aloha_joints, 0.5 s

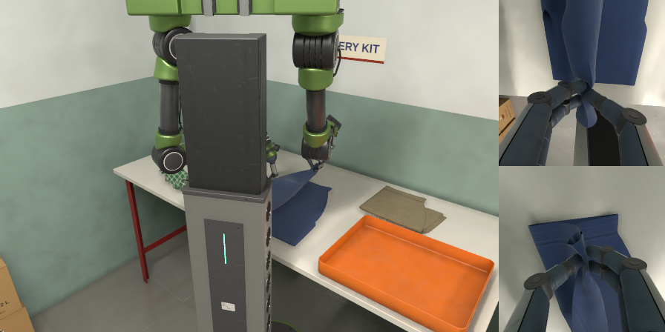R joints 4 13 76 38 -75 108, 579 -194 913, 0 0 -100, -47 -89 0, 1, tips 0 -6 146, 12 13 146, -12 13 147. L joints -46 -16 122 38 -92 114, 240 -38 999, 0 0 -100, -47 -88 0, 0, tips 0 10 144, 12 -3 146, -12 -4 147. Torso joints 790. Base. Camera -1075 -331 1704, 87 24 -43, 25 -97 -2
[-0.799, -0.272, 2.135, 0.655, -1.603, 1.995, 0.00, 0.000, 0.010, 0.144, 0.012, -0.003, 0.146, -0.012, -0.004, 0.147, 0.076, 0.235, 1.334, 0.655, -1.310, 1.889, 0.01, 0.000, -0.006, 0.146, 0.012, 0.013, 0.146, -0.012, 0.013, 0.147, 0.790, 0.000, 0.000, 0.000]

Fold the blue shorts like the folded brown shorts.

[-0.967, -0.231, 2.006, 0.612, -1.434, 2.073, 0.00, 0.000, -0.013, 0.131, 0.012, 0.015, 0.136, -0.012, 0.015, 0.136, 0.117, 0.225, 1.289, 0.673, -1.292, 1.820, 0.00, 0.000, 0.022, 0.128, 0.012, -0.008, 0.137, -0.012, -0.010, 0.136, 0.790, 0.000, 0.000, 0.000]
